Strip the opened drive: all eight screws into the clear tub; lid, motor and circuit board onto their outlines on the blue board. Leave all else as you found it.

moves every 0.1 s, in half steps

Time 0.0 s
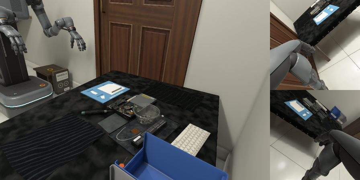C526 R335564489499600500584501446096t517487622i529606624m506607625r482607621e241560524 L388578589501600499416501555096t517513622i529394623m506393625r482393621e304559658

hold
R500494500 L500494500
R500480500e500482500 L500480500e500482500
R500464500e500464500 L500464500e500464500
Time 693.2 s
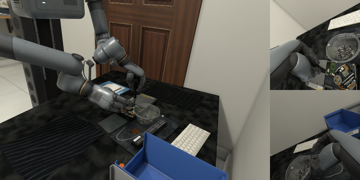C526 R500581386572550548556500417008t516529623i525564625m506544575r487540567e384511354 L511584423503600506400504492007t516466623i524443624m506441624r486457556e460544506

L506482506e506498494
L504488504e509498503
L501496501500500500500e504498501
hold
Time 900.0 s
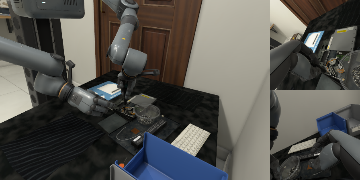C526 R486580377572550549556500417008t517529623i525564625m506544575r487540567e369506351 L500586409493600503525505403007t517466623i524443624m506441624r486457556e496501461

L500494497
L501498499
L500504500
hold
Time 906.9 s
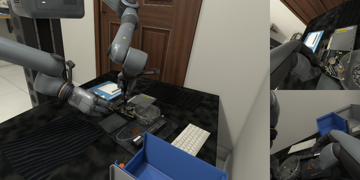C526 R486580377572550549556500417008t517529623i525564625m506544575r487540567e369506351 L501586409493600502526504403007t516466623i524443624m506441624r486457556e497501461

hold
hold
hold
hold
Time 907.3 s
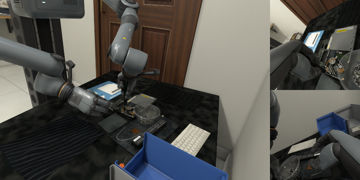C526 R486580377572550549556500417008t517529623i525564625m506544575r487540567e369506351 L501586409493600502526504403007t516466623i524443624m506441624r486457556e497501461

hold
hold
hold
L500496503
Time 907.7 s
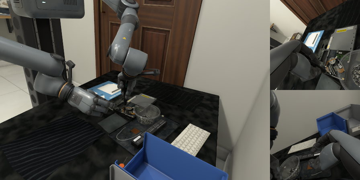C526 R486580376572550548556500417008t517529623i525564625m506544575r487540567e369506351 L500586409493600502526504403007t516466623i524443624m506441624r486457556e497501461

L500492503
L500498503
L500504500
hold
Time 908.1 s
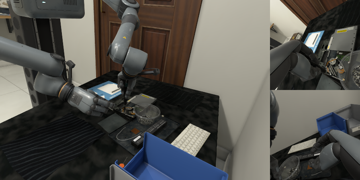C526 R486580377572550548556500417008t517529623i525564625m506544575r487540567e369506351 L500585409493600502526504403007t516466623i524443624m506441624r486457556e497501462

L500502500
hold
hold
L500502500
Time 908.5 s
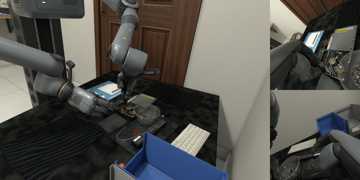C526 R486580377572550548556500417008t517529623i525564625m506544575r487540567e369506351 L500586409493600502526504403007t516466623i524443624m506441624r486457556e497501461

hold
L500502500
hold
hold
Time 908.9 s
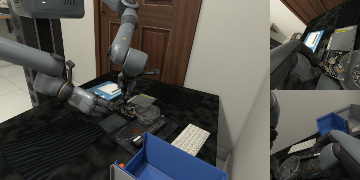C526 R486580377572550548556500417008t517529623i525564625m506544575r487540567e369506351 L501586409493600502526504403007t516466623i524443624m506441624r486457556e497501461

L499502501500482500500
L499502501500458500500e507500507
L500502503500428500500
L499502504500404500500
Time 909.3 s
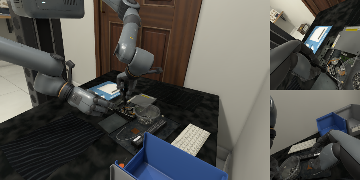C526 R486580376572550549556500417008t517529623i525564625m506544575r487540567e369506351 L500586409493600500553504415007t516466623i524443624m506441624r486457556e499501464

L497502506501394501500e539512572
L497502506500392500500
L496500504500392500500
L494500503500392500500e529510613
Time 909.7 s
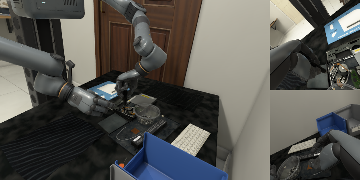C526 R486580376572550548556500417008t517529623i525564625m506544575r487540567e369506351 L499586410496600495598503480007t516466623i524443624m506441624r486457556e507504483

L493502501500392500500
L492500500500392500500
L493500499500398500500e508494598
L493500496499406499500
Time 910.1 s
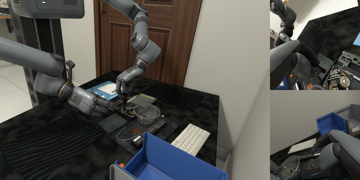C526 R486580377572550549556500417008t517529623i525564625m506544575r487540567e369506351 L498586410501600494588503548007t516466623i524443624m506441624r486457556e510504505

L496500496499412499500
L497500497497418500500e479524561
L500500500497420500500
L501500501497420500500
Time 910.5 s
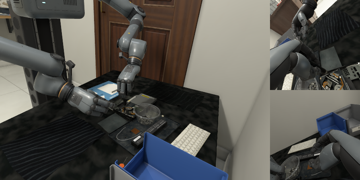C526 R486580376572550549556500417008t517529623i525564625m506544575r487540567e369506351 L498586409504600495541503591007t516466623i524443624m506441624r486457556e506508518

L503500500499414499500e413600540
L500500500500402497500
L499500499499394496500
L499500496499392496500
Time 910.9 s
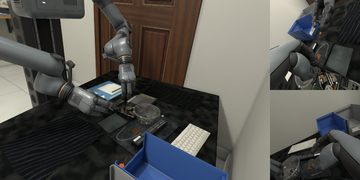C526 R486580377572550548556500417008t517529623i525564625m506544575r487540567e369506351 L498585408506600499466504594007t516466623i524443624m506441624r486457556e485530522

L499500496501390496500e395572436
L499500496501390496500
L500500494501388496500e430534403
L501500496503390497500e458512394
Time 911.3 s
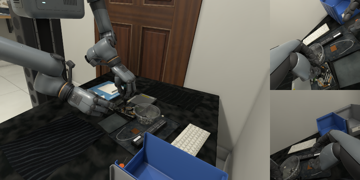C526 R486580377572550548556500417008t517529623i525564625m506544575r487540567e369506351 L498585407506600504408504539007t516466623i524443624m506441624r486457556e466542506

L501496499503402497500
L501488499501428499500
L500486500501474499500
L500490503501544501500e529500545
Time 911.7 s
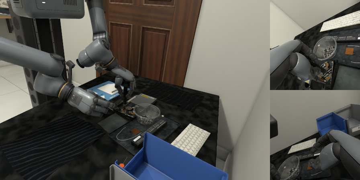C526 R486580376572550548556500417008t517529623i525564625m506544575r487540567e369506351 L499583407503600506401504489007t516466623i524443624m506441624r486457556e460542491

L500498506500592503500e545500594
L500500506500608503500
L500498503499610504500
L501498501499612504500e581456588
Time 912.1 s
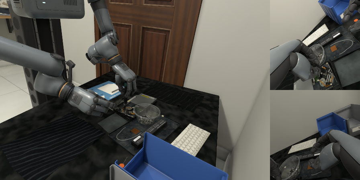C526 R486580377572550549556500417008t517529623i525564625m506544575r487540567e369506351 L499583408506600504420502560007t516466623i524443624m506441624r486457556e471540512

L503498503499610504500
L504498504497612506500
L504498504496608504500e609402529
L504496501496596504500
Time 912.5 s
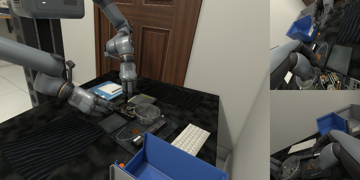C526 R486580377572550548556500417008t517529623i525564625m506544575r487540567e369506351 L499584409506600499489501599007t516466623i524443624m506441624r486457556e493524522

L506496500496588504500
L503496497496584504500
L496496496499584504500e553436443
Re504496496 L494496497499588504500
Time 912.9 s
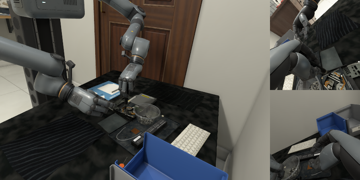C526 R486580377572550548556500417008t517529623i525564625m506544575r487540567e369506351 L499584409502600496551503586007t516466623i524443624m506441624r486457556e509506514

L494498500497594506500
L501496501496598504500
L504498501496604504500
L506500503499608504500
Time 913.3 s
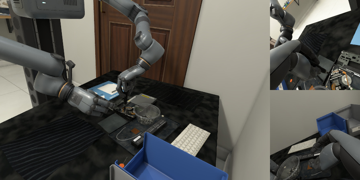C526 R486580377572550548556500417008t517529623i525564625m506544575r487540567e370505351 L499585409497600494595505529007t516466623i524443624m506441624r486457556e510505497

L506498500499610504500e478490377
L503498497497612503500e471478376
L501498496499610501500
L503498497497610500500e460482404
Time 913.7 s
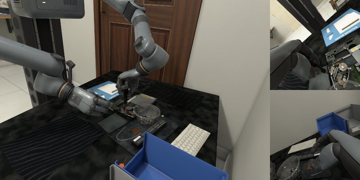C526 R486580376572550548556500417008t517529623i525564625m506544575r487540567e370505351 L500585409491600498586506450007t516466623i524443624m506441624r486457556e503502472

L500498497497612500500
L500500497499602499500
L499504499499572496500
L499506499499542496500
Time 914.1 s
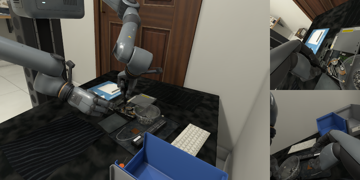C526 R486580376572550548556500417008t517529623i525564625m506544575r487540567e370505351 L501585409492600502533505406007t516466623i524443624m506441624r486457556e498500462

L500504500499520499500
L500504500
L500502500
hold
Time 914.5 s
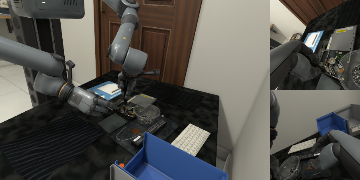C526 R486580376572550549556500417008t517529623i525564625m506544575r487540567e370505351 L501586409493600502525504403007t516466623i524443624m506441624r486457556e497500461

hold
hold
hold
hold
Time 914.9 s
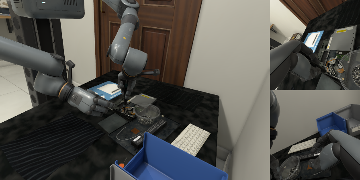C526 R486580376572550548556500417008t517529623i525564625m506544575r487540567e370505351 L501586409493600502525504403007t516466623i524443624m506441624r486457556e497500461

L500496500
L499494501
L499498501
L500504500
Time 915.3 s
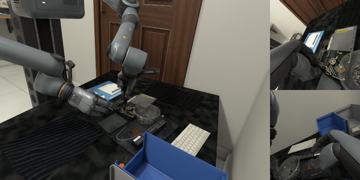C526 R486580377572550548556500417008t517529623i525564625m506544575r487540567e370505351 L500585409493600502525504403007t516466623i524443624m506441624r486457556e498500462

hold
L500502500
hold
hold
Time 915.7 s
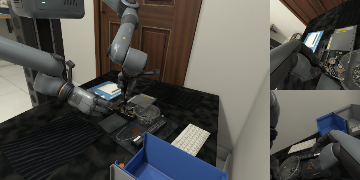C526 R486580376572550548556500417008t517529623i525564625m506544575r487540567e370505351 L500586409493600502525504403007t516466623i524443624m506441624r486457556e497501461

hold
hold
hold
hold
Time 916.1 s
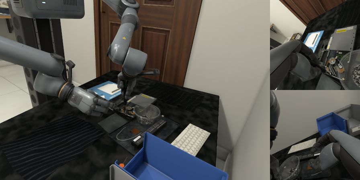C526 R486580376572550548556500417008t517529623i525564625m506544575r487540567e370505351 L500586409493600502525504403007t516466623i524443624m506441624r486457556e497501461

hold
L500496500
L500492500
L501496501
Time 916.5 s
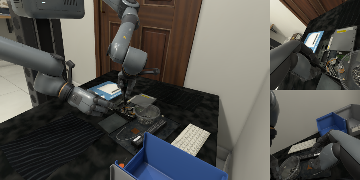C526 R486580376572550548556500417008t517529623i525564625m506544575r487540567e370505351 L500585409493600502525504403007t516466623i524443624m506441624r486457556e497500461

L501504501
hold
hold
hold
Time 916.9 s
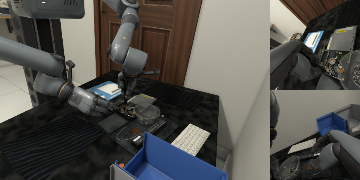C526 R486580376572550548556500417008t517529623i525564625m506544575r487540567e370505351 L501586409493600502525504403007t516466623i524443624m506441624r486457556e497501461

L499502501500480500500e501498499
L499504501500456500500
L500502503500428500500
L499502504500406500500
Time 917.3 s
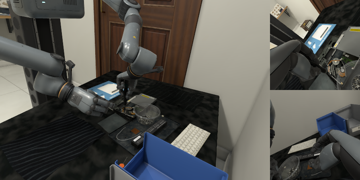C526 R486580376572550549556500417008t517529623i525564625m506544575r487540567e370505351 L500586409493600499561504421007t516466623i524443624m506441624r486457556e499501464

L497502506500394500500e542510569
L497502506500390500500
L496502504500392500500
L494502503500392500500
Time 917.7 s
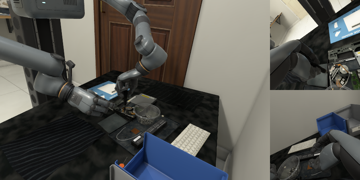C526 R486580377572550548556500417008t517529623i525564625m506544575r487540567e370505351 L500586410496600495598503480007t516466623i524443624m506441624r486457556e507503482

L493502501500390500500e524504613
L492502500500392500500
L492502500500400500500
L491502497499406499500
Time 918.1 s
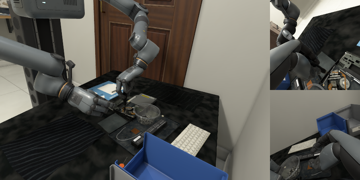C526 R486580377572550549556500417008t517529623i525564625m506544575r487540567e370505351 L498586410502600494578502563007t516466623i524443624m506441624r486457556e511503505

L494502497499414499500
L496500499497420500500
L499502499497422500500e461552557
L501502499499422499500
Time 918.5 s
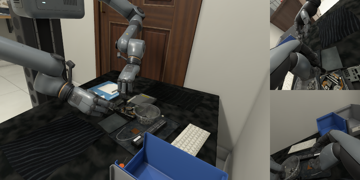C526 R486580377572550549556500417008t517529623i525564625m506544575r487540567e370505351 L498585409505600495527503596007t516466623i524443624m506441624r486457556e507508518

L503502500499416499500
L500502500499404499500
L499502499500394497500
L497500497501390496500
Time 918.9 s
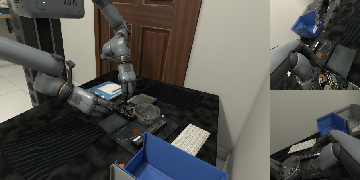C526 R486580377572550548556500417008t517529623i525564625m506544575r487540567e370505351 L498585408506600499466503594007t516466623i524443624m506441624r486457556e487529522

L499500496501388496500
L499500496501390496500
L499500496501392496500
L499500496501390496500e452516394
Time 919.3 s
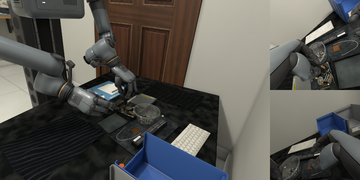C526 R486580377572550548556500417008t517529623i525564625m506544575r487540567e370505351 L499584407505600504404503529007t516466623i524443624m506441624r486457556e465542506

L499496496503402497500
L503488497503428497500e478494422
L500486500501476499500
L500490503500544500500
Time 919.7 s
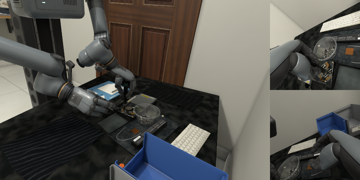C526 R486580376572550548556500417008t517529623i525564625m506544575r487540567e370505351 L499583407503600507401504490007t516466623i524443624m506441624r486457556e461542492

L499498507501592504500
L500500506501610504500
L500498503499612504500
L500498500499612504500
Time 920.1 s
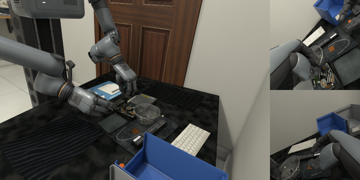C526 R486580377572550549556500417008t517529623i525564625m506544575r487540567e370505351 L499583408506600504427501568007t516466623i524443624m506441624r486457556e473539512

L501498501497612506500
L504498504497612506500e605418553
L506498503496606504500
L506496500496594504500
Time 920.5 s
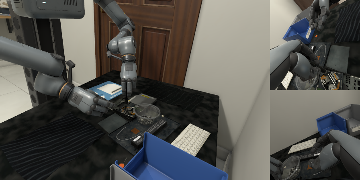C526 R486580377572550548556500417008t517529623i525564625m506544575r487540567e370505351 L499584409505600499498501600007t516466623i524443624m506441624r486457556e493523522

L504496499496586504500
L501496499496582504500
L496496496497582503500
L493496496499588504500
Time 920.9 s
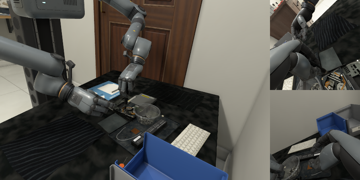C526 R486580377572550548556500417008t517529623i525564625m506544575r487540567e370505351 L499584409502600495557503582007t516466623i524443624m506441624r486457556e509506514

L496498499497592506500
L501496501497598506500
L503498503496604504500
L504498501496608504500
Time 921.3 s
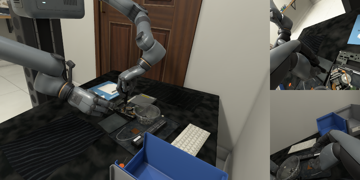C526 R486580377572550548556500417008t517529623i525564625m506544575r487540567e370505351 L500584410496600494597505522007t516466623i524443624m506441624r486457556e510505497

L504498499497610506500
L503498497499612504500e469480374
L503500497499612501500
L503498497497612500500e458480400
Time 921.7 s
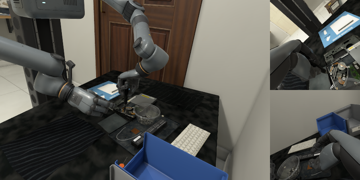C526 R486580376572550548556500417008t517529623i525564625m506544575r487540567e370505351 L501585409491600499582507443007t516466623i524443624m506441624r486457556e503502472

L499498496496612499500
L499498496497606497500
L497502497499576499500
L497506500500544497500
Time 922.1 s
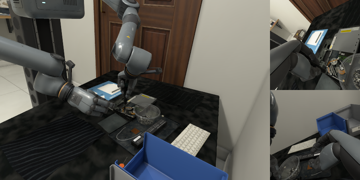C526 R486580376572550548556500417008t517529623i525564625m506544575r487540567e370505351 L501585409492600503531505405007t516466623i524443624m506441624r486457556e497500461

L499506501500520497500
L499504499499506499500
hold
hold
hold
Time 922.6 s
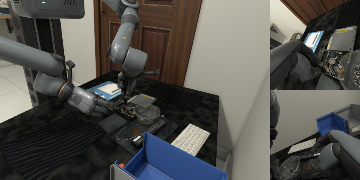C526 R486580376572550549556500417008t517529623i525564625m506544575r487540567e370505351 L501586409493600502526504403007t516466623i524443624m506441624r486457556e497501461

L499496501e504492499
L499494501
L501498501
L500504500
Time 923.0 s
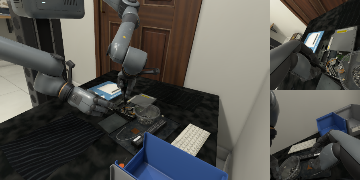C526 R486580377572550548556500417008t517529623i525564625m506544575r487540567e370505351 L501585409493600502526504403007t516466623i524443624m506441624r486457556e498499461

L500504500
hold
hold
L499496501
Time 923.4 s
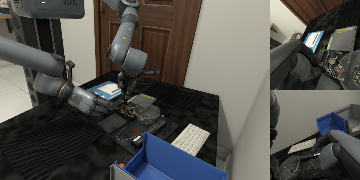C526 R486580377572550548556500417008t517529623i525564625m506544575r487540567e370505351 L501586409493600503526504403007t516466623i524443624m506441624r486457556e497500461

L499494501
L500498500
L500504500
hold
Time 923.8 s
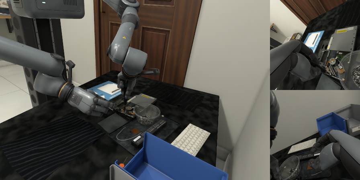C526 R486580376572550548556500417008t517529623i525564625m506544575r487540567e370505351 L500586409493600503526504403007t516466623i524443624m506441624r486457556e497500461

hold
hold
L500502500
L500504500
hold
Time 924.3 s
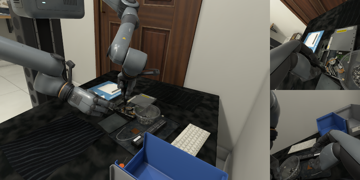C526 R486580376572550548556500417008t517529623i525564625m506544575r487540567e370505351 L500586409493600503526504403007t516466623i524443624m506441624r486457556e497500461

hold
L500502500500482500500
L500502503500458500500
L500502506500424500500
